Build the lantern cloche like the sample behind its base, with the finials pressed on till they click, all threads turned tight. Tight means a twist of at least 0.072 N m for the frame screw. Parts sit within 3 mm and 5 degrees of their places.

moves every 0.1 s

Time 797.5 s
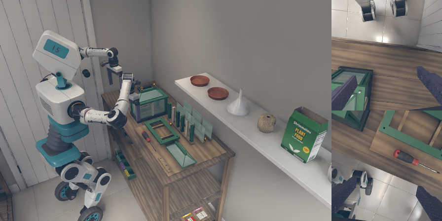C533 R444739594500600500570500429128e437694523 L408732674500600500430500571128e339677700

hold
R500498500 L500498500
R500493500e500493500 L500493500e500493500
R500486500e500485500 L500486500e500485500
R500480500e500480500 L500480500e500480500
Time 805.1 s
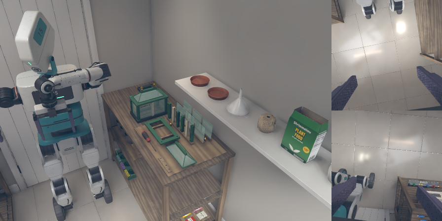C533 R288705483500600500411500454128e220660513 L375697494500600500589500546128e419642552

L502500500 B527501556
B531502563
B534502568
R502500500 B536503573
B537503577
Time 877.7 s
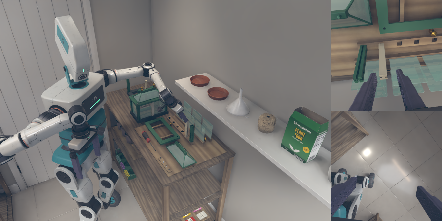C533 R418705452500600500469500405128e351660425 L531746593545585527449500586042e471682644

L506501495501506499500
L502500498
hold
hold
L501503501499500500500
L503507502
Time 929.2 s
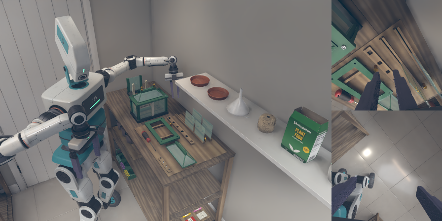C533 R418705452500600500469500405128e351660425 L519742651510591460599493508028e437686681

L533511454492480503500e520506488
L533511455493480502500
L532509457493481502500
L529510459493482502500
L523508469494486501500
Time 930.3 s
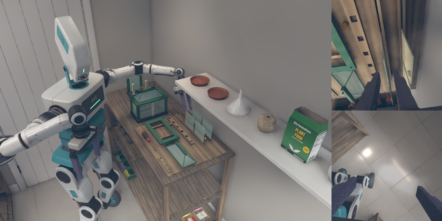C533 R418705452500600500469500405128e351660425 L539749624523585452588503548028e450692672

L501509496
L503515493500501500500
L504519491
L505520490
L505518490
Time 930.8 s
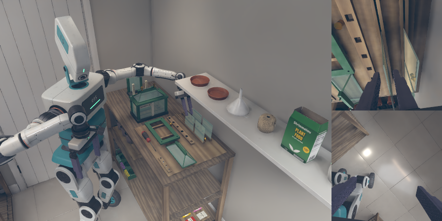C533 R418705452500600500469500405128e351660425 L541757620523585452588503547028e452695669

L504514492
L502509495501500499472
L501505498
L501502499500500500500
hold
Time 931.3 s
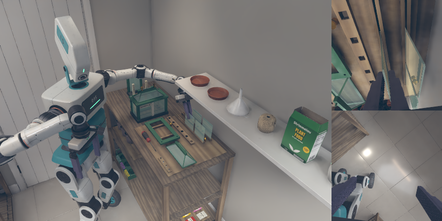C533 R418705452500600500469500405128e351660425 L542762617523585453588502547003e454697667

hold
hold
hold
L501495500
L501490500
L500482500
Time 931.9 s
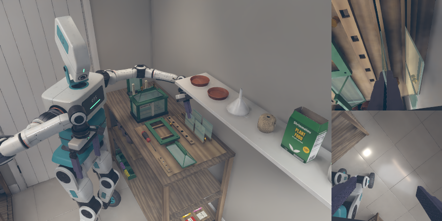C533 R418705452500600500469500405128e351660425 L542760617523585452588503547002e454696667

L498476503
L489472516504503500500
L477470530507507500500
L471468539508509500500
L468468542509510500500
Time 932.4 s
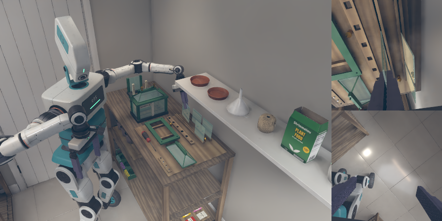C533 R418705452500600500469500405128e351660425 L534744629520589458592498540002e447689674

L467469543509511501500
L467469544510511501500
L467469545510511501500
L467468545510511500500
L467469544510511500500
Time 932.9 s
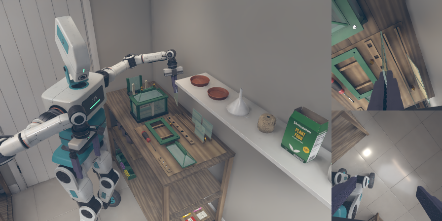C533 R418705452500600500469500405128e351660425 L516727653513595472598492520002e435683682

L467469545509511501500
L466472545509513501500
L465476545508515500500
L464481544507518500500
L464486544505520500500
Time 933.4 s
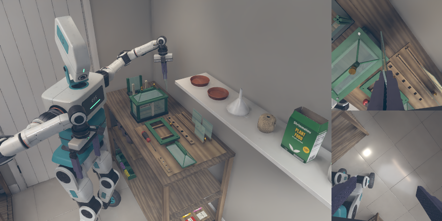C533 R418705452500600500469500405128e351660425 L497713677508598484599490492002e424681686

L464492542504523500500
L465497539503524499500e470491506
L466502537503525499500e469484506
L466504535502526500500e469480503
L468507533501527500500e472478501
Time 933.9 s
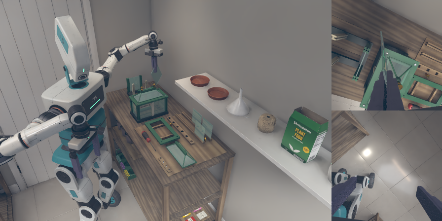C533 R418705452500600500469500405128e351660425 L477712698503599487585491448002e408674689

L469509531501527500500e473476498
L469510531501527500500e476474496
L469510531501527500500e482476495
L471509530501528500500e486479494
L472509530501528500500e490488496
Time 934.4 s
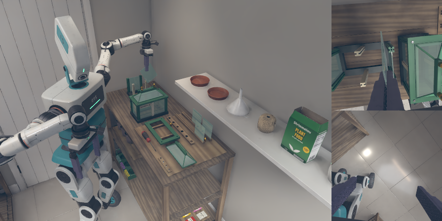C533 R418705452500600500469500405128e351660425 L460717715496599488549492413002e397662687

L474508529502528501500
L478508527502528502500
L482507524503528503500
L487505521504529504500
L493502517505528505500
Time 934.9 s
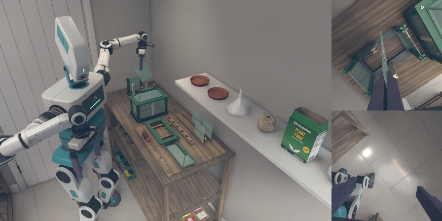C533 R418705452500600500469500405128e351660425 L449721729488599497498496400002e396661687

L499501513505527506500
L506499508506526508500
L511497506507526508500
L511498507507525508500e510500500
L508499511507524509500
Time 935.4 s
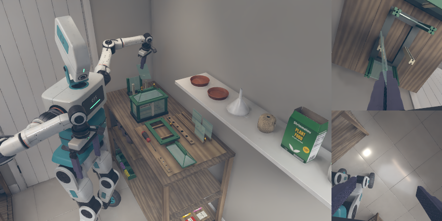C533 R418705452500600500469500405128e351660425 L451720734477596517450503413002e401660687

L505501516508524509500
L501503520508523509500
L497504524507522509500
L495505525507521508500
L494505521506516506500
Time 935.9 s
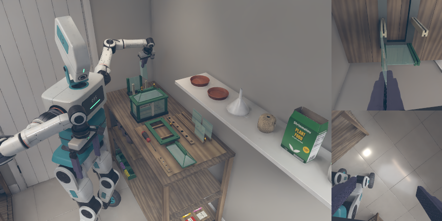C533 R418705452500600500469500405128e351660425 L451722745473587541418502443002e401658686

L495503515504510504500
L498501508501505502500
hold
hold
hold
L500501499
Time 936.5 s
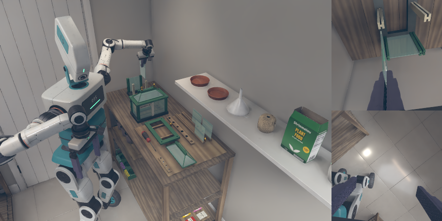C533 R418705452500600500469500405128e351660425 L450723750474585546413500452002e400657686

L500502499
L500503499
L499504499
L499505499500499500500
L500505499
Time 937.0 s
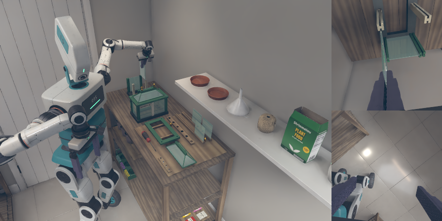C533 R418705452500600500469500405128e351660425 L450725749474585546413500451002e400657686

L501505499
L500505499
L500505500
L500505500
L500505500
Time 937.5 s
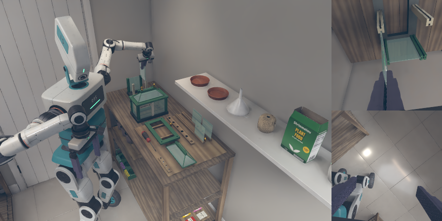C533 R418705452500600500469500405128e351660425 L450728749474585546413500451002e401658686

L500504500
hold
hold
hold
L500504500
L500510500
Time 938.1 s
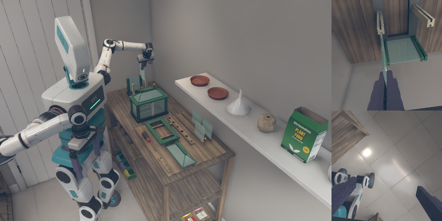C533 R418705452500600500469500405128e351660425 L450730749474585546413500451002e401658686

L500517500e501506502
L500523500e502509503
L500526500
L500527500
L500528500
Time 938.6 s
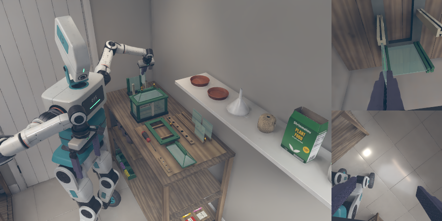C533 R418705452500600500469500405128e351660425 L450742749474585546413500451002e403662688

L500528500
L500526500
L500524500
L500520500
L500515500
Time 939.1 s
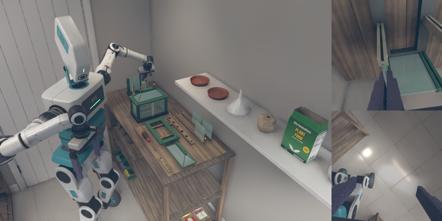C533 R418705452500600500469500405128e351660425 L450756749474585546413500451002e407666688

L500510500
L500506500
hold
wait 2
L500501500500500500520
hold
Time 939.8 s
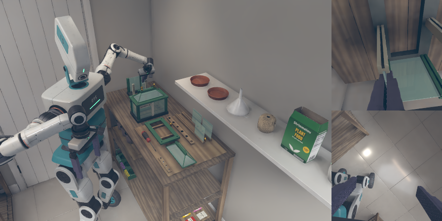C533 R418705452500600500469500405128e351660425 L450759749474585546413500451002e408667688

hold
hold
L500500500
hold
hold
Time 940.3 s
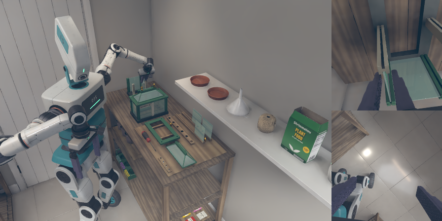C533 R418705452500600500469500405128e351660425 L450759749474585546413500451022e408667688

hold
L501496498
L503492495
L504486492
L506481490e493497500
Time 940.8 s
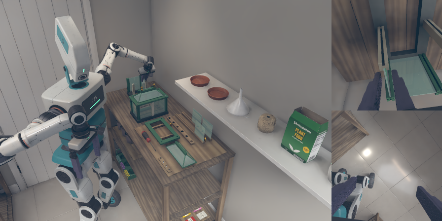C533 R418705452500600500469500405128e351660425 L451754746474585546413500451022e407665688

L508476486
L511473481499500499506
L521475470495500498500
L532481460491500496500
L539490454489500494500
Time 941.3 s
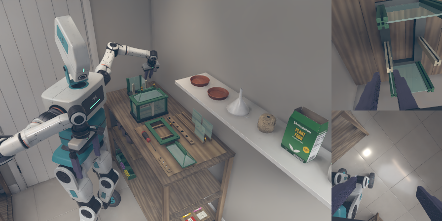C533 R418705452500600500469500405128e351660425 L463742731479590538413500451028e406664688

L541497452487501492500
L542500451486501492500e515516501
L542500452486500492500e518521501
L542501452485500492500
L542502452485501491500
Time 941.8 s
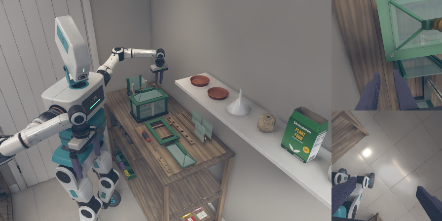C533 R418705452500600500469500405128e351660425 L487741704494599513412501452028e415673688

L541502451486501491500
L541502451485501491500
L542503452485500491500
L542504452485500491500
L541505452484501491500
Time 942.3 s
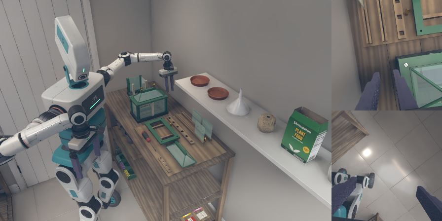C533 R418705452500600500469500405128e351660425 L510743677511598485412502452028e427681686

L541505452484501490500
L541505452484501490500
L540505452484500490500
L540504452484500490500
L540504453484501490500
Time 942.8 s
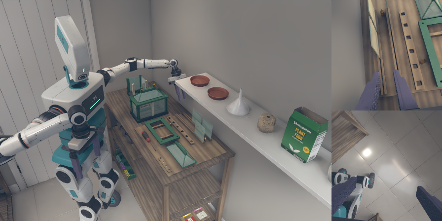C533 R418705452500600500469500405128e351660425 L532745651527586456412504453028e438689680

L539504454485501490500
L537503457486500491500
L528502467489500493500
L518502479492500495500
L509500490
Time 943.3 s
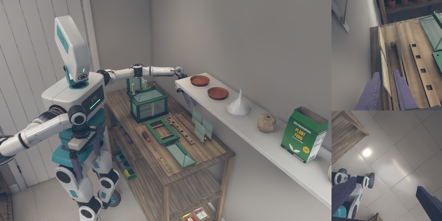C533 R418705452500600500469500405128e351660425 L548747633537571440412505452028e448698672

hold
hold
hold
L502504497500500500506
L505509493
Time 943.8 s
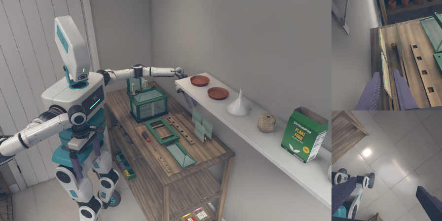C533 R418705452500600500469500405128e351660425 L549748632537571440412505452028e448699671

L508514488
L510517484
L510519482
L510519485
L507514489
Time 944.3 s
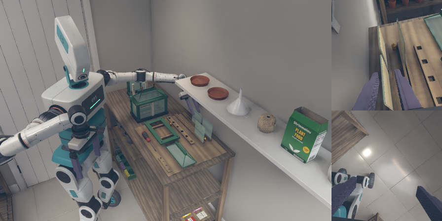C533 R418705452500600500469500405128e351660425 L554757624537571440412505452034e454704665

L505509492500500500466
L503505496
L501502498
hold
L500500500
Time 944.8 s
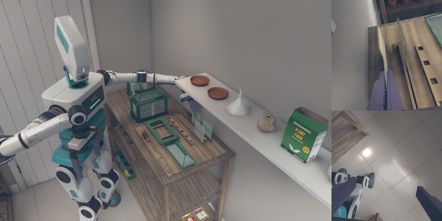C533 R418705452500600500469500405128e351660425 L555759622537571440412505452002e455705663

hold
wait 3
L500496500500500500500
L500490500
L500482501
L498477503
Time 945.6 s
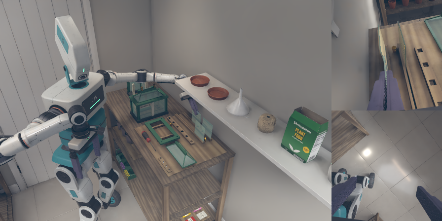C533 R418705452500600500469500405128e351660425 L555755622536571440412504452002e455703663

L486474515
L472472529
L463472538499500500500
L461473540
L460474541
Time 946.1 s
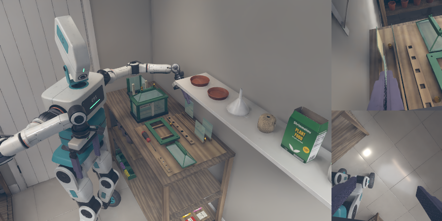C533 R418705452500600500469500405128e351660425 L540740638537571440413505451002e440693679

L460474541
L460474541499500501500
L460474541e466466513
L460474541500501501500e467471508
L460473541500501501500e469474505
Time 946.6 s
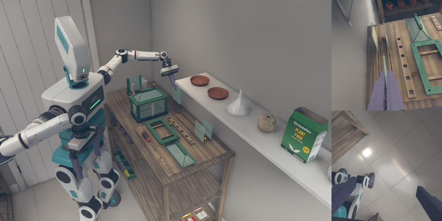C533 R418705452500600500469500405128e351660425 L518726660537570439413504451002e419674687

L460474542e472478503
L460474541
L459476541500500501500
L458478540
L455483538
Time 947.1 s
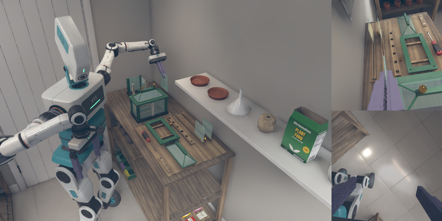C533 R418705452500600500469500405128e351660425 L495712682537571439413503451002e404664688

L451489536499500501500
L447496533
L446503529
L444510524500501502500
L443516520
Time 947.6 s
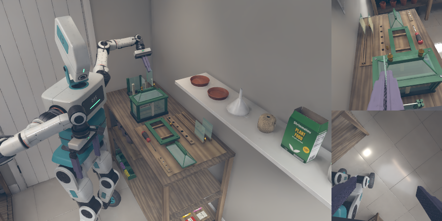C533 R418705452500600500469500405128e351660425 L466711699536570439413502451002e389662687

L445520516500500502500
L448521512
L460517509
L474512506
L488506503
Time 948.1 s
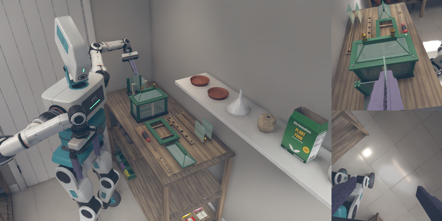C533 R418705452500600500469500405128e351660425 L442721705535570438413501451002e377664684

L497502501500500501500
hold
L500500500
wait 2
L500501500
L500503501
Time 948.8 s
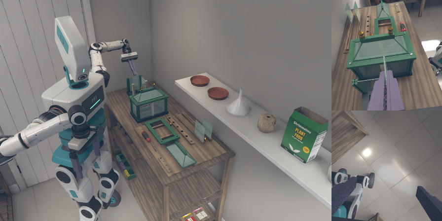C533 R418705452500600500469500405128e351660425 L441722705535571438413500451002e377664684

L500504501
L500505501
L500505500499501501500
L500505500
L500505500500500500500
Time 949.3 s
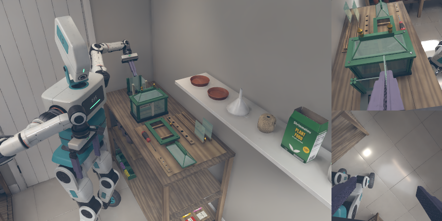C533 R418705452500600500469500405128e351660425 L441724705534570437412499452002e378666685

L500505500
L500504500
L500503500
L500502500
hold
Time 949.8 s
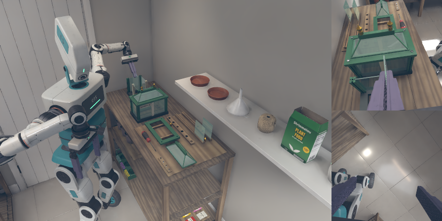C533 R418705452500600500469500405128e351660425 L441726706534570438413499451002e377667685

hold
L500505500
L500510500
L500517500
L500523500
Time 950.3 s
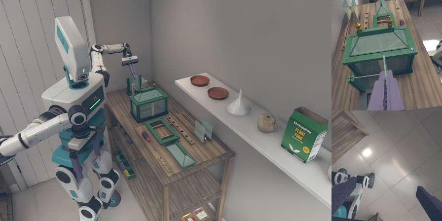C533 R418705452500600500469500405128e351660425 L441731705534570438413499451002e378668686

L500526500
L500527500
L500528500
L499528500
L499526501
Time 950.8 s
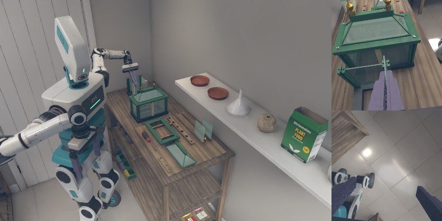C533 R418705452500600500469500405128e351660425 L441746705534570438413499451002e379675687

L500524501
L500520500
L500515500
L500510500
L500506500
